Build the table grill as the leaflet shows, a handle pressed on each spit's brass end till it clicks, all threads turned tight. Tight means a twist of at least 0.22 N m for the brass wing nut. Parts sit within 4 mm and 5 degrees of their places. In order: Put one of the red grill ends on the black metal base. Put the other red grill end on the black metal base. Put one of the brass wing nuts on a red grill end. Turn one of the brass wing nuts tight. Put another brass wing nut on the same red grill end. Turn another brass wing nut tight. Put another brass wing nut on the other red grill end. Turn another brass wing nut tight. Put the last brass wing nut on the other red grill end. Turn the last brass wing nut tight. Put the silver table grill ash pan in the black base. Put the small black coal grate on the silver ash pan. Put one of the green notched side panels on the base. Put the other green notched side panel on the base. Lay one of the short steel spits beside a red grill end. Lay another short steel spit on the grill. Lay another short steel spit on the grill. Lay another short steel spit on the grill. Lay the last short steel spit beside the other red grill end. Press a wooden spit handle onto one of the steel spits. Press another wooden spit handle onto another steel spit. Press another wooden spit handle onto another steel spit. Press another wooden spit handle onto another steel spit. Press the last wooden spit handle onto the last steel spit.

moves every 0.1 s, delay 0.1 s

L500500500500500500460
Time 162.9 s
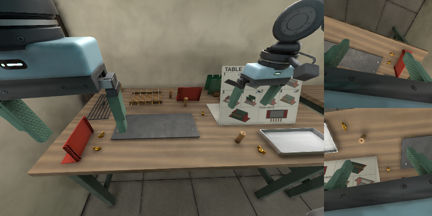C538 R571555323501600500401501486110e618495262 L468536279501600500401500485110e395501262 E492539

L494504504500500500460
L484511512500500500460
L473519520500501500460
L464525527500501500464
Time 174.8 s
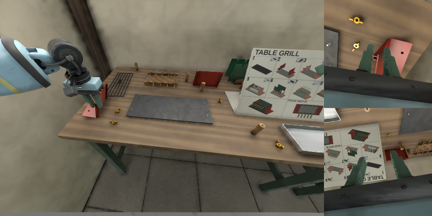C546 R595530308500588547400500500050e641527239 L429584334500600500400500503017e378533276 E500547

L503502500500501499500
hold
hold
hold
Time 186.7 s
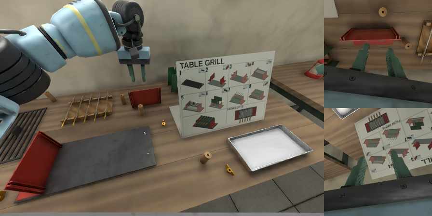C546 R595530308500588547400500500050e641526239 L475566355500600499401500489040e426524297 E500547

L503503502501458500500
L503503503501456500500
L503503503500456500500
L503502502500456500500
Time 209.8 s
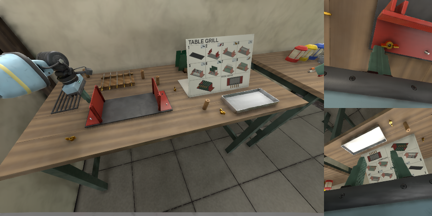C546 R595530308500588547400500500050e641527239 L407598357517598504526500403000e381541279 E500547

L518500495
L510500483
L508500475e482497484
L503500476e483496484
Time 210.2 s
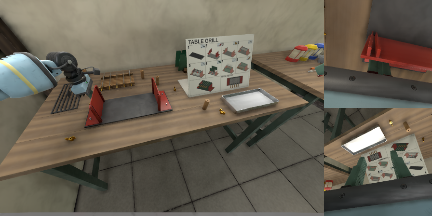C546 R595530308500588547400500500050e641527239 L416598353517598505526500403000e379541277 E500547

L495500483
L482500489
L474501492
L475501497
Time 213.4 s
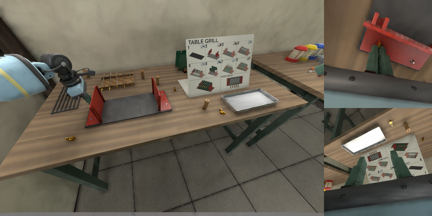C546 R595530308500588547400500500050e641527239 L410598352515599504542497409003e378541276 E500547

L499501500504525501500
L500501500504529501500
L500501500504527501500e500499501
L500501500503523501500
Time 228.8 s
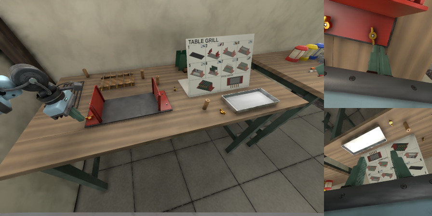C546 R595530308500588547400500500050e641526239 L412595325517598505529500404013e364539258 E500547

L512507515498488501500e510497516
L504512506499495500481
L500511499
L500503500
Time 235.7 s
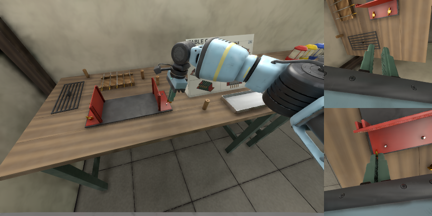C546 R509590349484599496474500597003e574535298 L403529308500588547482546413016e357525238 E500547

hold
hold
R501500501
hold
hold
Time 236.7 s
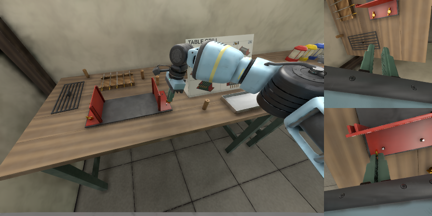C546 R506594352485599495473501596003e567538299 L403529308500588547483546413016e357525238 E500547

R496513504
R500511501
R500506500
hold
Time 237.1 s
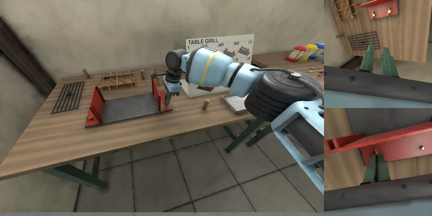C546 R504598353485599495473501596003e565541299 L403529308500588547483546413016e357525238 E500547

hold
R500504500500500500510
R500504500500500500509
hold
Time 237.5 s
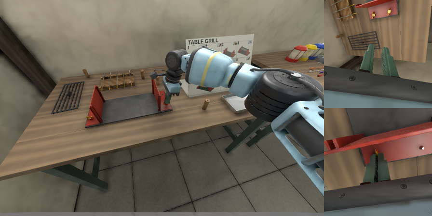C546 R504599353485599495473501596011e565541299 L403529308500588547482546413016e357525238 E500547

hold
R500496501
R500488501500500501500
R502485507501500502500
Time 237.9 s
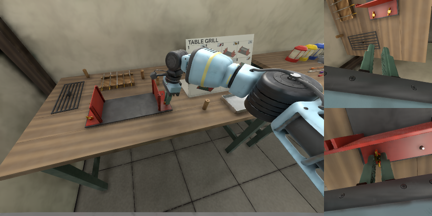C546 R504597353484599495473501596012e566540299 L403529308500588547483546413016e357525238 E500547

R506492518
R507502520500500500488
R503510511
R503511501
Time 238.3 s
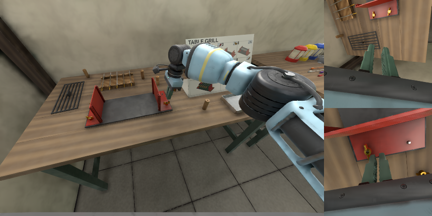C546 R506597359484599495473500596000e561541299 L403529308500588547483546413016e357525238 E500547

R508506496e515499499
R511501488e526495499
R510500478e535495497
R506500475
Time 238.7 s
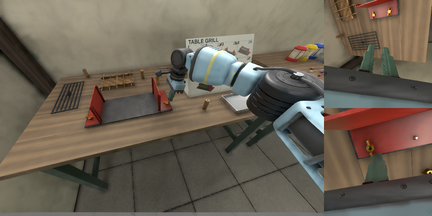C546 R510598354484599496473499596000e570540298 L403529308500588547482546413016e357525238 E500547

R500500479
R488499486
R476500490
R473500495
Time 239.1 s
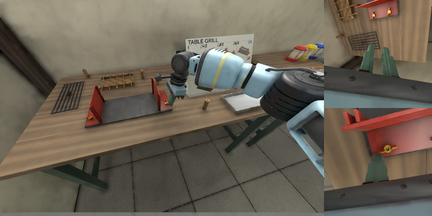C546 R506598348484599496474500596000e573539298 L403529308500588547482546413016e357525238 E500547

R478500500
R487500511
R490500523
R495500527
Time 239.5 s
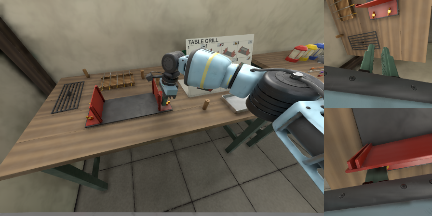C546 R499598352484599495473500596000e562541299 L403529308500588547482546413016e357525238 E500547

R500500521
R511501513
R523500510
R528500506e520496501
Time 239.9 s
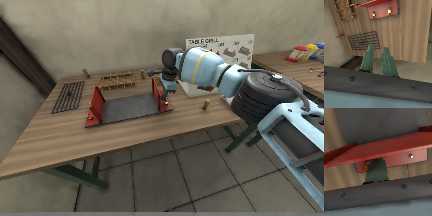C546 R503598358483598495473500596000e558542299 L403529308500588547483546413016e357525238 E500547

R522500500
R514500489
R510501477
R506501473
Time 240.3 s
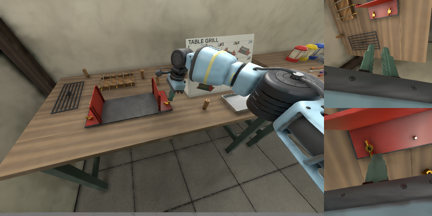C546 R510598354484599496473500596000e571540298 L403529308500588547483546413016e357525238 E500547

R500500479
R489500486
R477500490
R473500494
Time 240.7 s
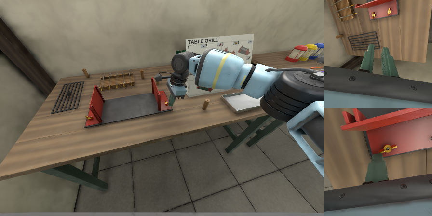C546 R506598348484599496474499596000e573540298 L403529308500588547482546413016e357525238 E500547

R478500500
R486500512
R489500523
R494500526
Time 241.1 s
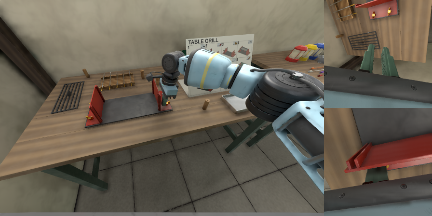C546 R499598352484599495473500596000e562541299 L403529308500588547482546413016e357525238 E500547

R500501521
R511501514
R523500510e511497500
R528500506
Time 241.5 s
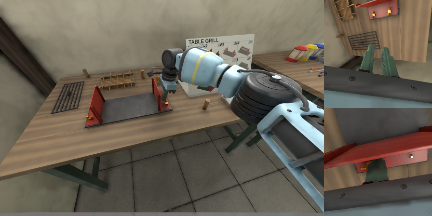C546 R503599358483598495473500596000e558541299 L403529308500588547483546413016e357525238 E500547

R522500500
R513501489
R510500477
R507500476
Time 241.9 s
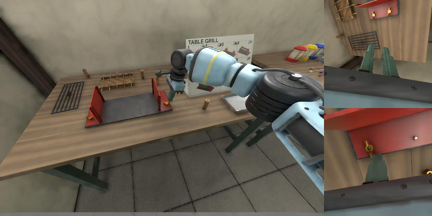C546 R510599354483599496473500596000e570541298 L403529308500589547483546413016e357525238 E500547

R505500486
hold
hold
hold
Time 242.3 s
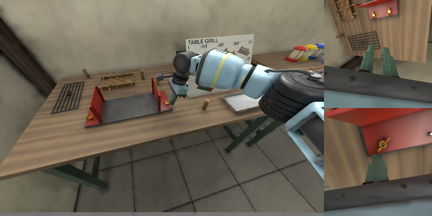C546 R511599351484599496473500596000e574541298 L403529308500588547483546413016e357525238 E500547

hold
R497500495
R492500490
R483500489e494496501
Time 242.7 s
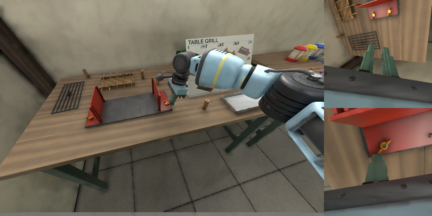C546 R510599349484599496474500596000e575540298 L403529308500588547483546413016e357525238 E500547

R474500491
R475500497
R483500505
R489500518
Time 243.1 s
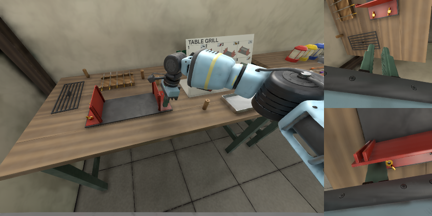C546 R501599348484599496473500596000e568540299 L403529308500588547483546413016e357525238 E500547

R492500526
R497500524
R505501516
R518500511
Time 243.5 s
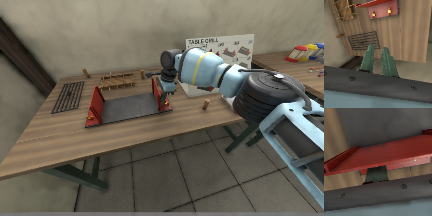C546 R500599357484599495473501596000e557541299 L403529308500588547483546413016e357525238 E500547

R526500509
R525500504
R517500495
R511500483e530493499
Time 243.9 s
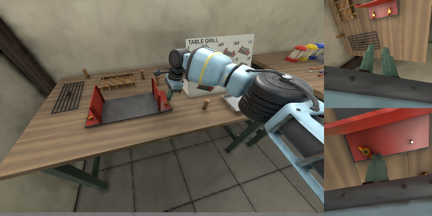C546 R508599358483599495473500596000e564542299 L403529308500588547482546413016e357525238 E500547

R509500474
R503500475
R496500482499500500500
R483500488
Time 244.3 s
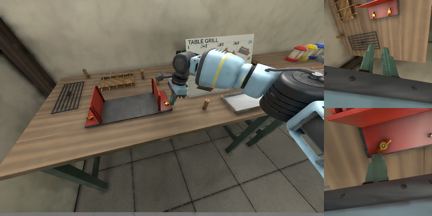C546 R510599349484599496474500596000e575540298 L403529308500588547482546413016e357525238 E500547

R473500492
R474500497
R482500505
R489500518
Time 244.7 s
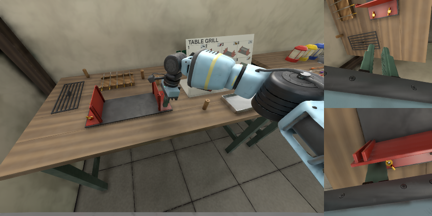C546 R501599348484599495474500596000e567540299 L403529308500588547483546413016e357525238 E500547

R492500526
R497500524
R505501516
R518500511
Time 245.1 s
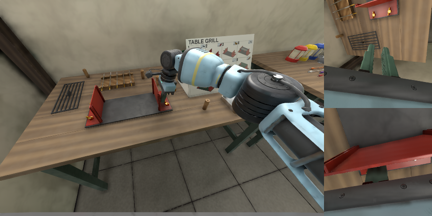C546 R500599357484598495473501596000e557542299 L403529308500588547483546413016e357525238 E500547

R526500509
R525500504
R517499497e521494500
R508493497e513493499
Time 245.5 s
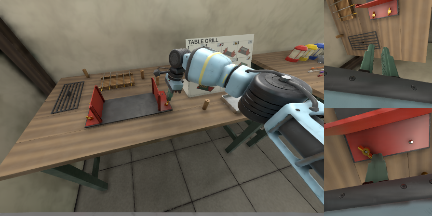C546 R508599358483598495474500596000e564541299 L403529308500588547482546413016e357525238 E500547

R502486499501498500519e503492501
R491490490502490500500
R484498482503484499500
R488508486502488499500
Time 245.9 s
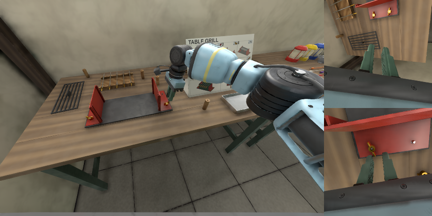C546 R506595354485599496461498592019e566539299 L403529308500588547483546413016e357525238 E500547

R496513494501495500481
R500510499500499500500
hold
R500501500
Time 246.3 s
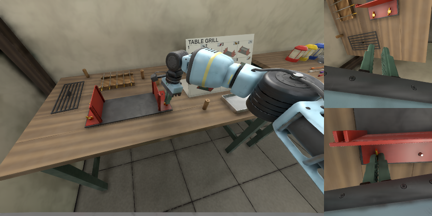C546 R505599353485599496457497590003e566541299 L403529308500588547483546413016e357525238 E500547

R500501500499502500500
R500501500498514499500
R500501500496526499500
R500501500495529499500e498497501
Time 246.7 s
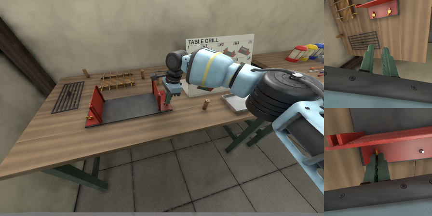C546 R505599353485599496476500597003e566541299 L403529308500588547482546413016e357525238 E500547

R500501500495527499500
R500501500496522499500
R500501501497517499500
R500501501498510500500
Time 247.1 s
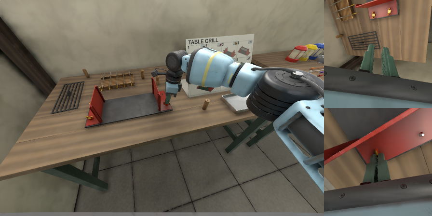C546 R505599353485599496507506600003e566540299 L403529308500588547482546413016e357525238 E500547

hold
R500501501500502500500
hold
hold
R500501501500501500513 L499510511496489497500
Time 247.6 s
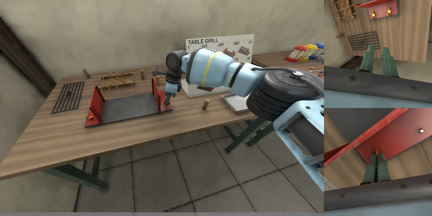C546 R505599353485599496510506599003e566540299 L403529308500588547483546413016e357525238 E500547

R500499501 L499521523492477493500
R500488501 L500530533488468489500
R499474500 L500533536488463486500
R499461500 L500528530491468487500
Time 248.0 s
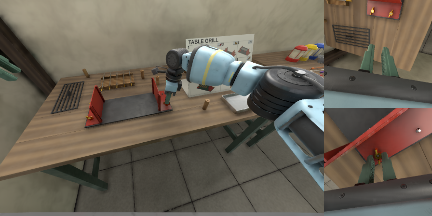C546 R505594353485599496511506599016e566537299 L403540320497595531529530409016e361524249 E500547

R499453499e498474497 L500520521495477490500
R500448499e494471497 L500510511498488495500
R500449499e492474496
R500460500
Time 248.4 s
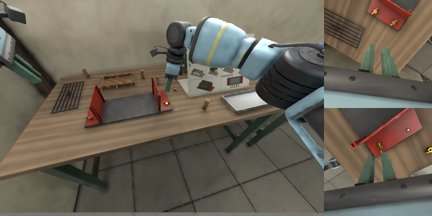C546 R505572353485599496511506599016e564526297 L403546326500597525550522416016e363525254 E500547

R500474500
R500488500
R500496500
hold
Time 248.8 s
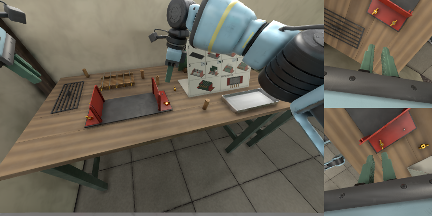C546 R505565353485599496511506599016e562522297 L403545326500597526550522416016e363525253 E500547

hold
B501500500
B506505500
B515513499
B526521499
B533526499
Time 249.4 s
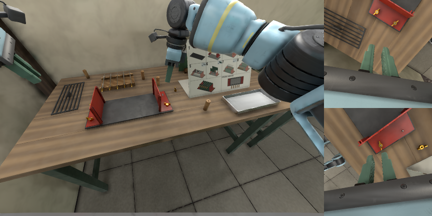C546 R504565353485599496511505599016e560523300 L403545326500597526550523416016e361525256 E500547

B536528499
B534528499
B528523499
B520516499
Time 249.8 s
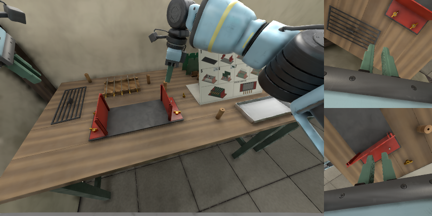C546 R505565353485599496511506599016e561522298 L403546326500597526550522416016e362525254 E500547

B509507500
hold
hold
hold
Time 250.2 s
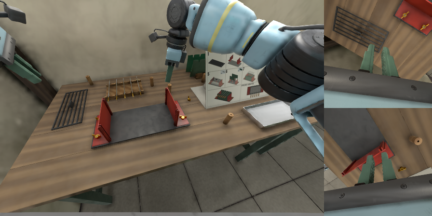C546 R505565353485599496511506599016e562523297 L403545326500597526550522416016e363525253 E500547

hold
hold
hold
hold
